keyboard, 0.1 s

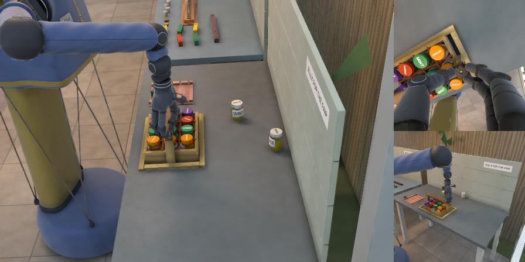R -170 1026 1476, 0 100 0, -50 0 -86, 18, tips 0 -20 176, 15 22 178, -15 20 178. Base. Camera 1185, -4 58 82, 100 6 0

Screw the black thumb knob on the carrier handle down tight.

> x7 thumb 0 -16 7 index 0 13 4 middle 0 13 4
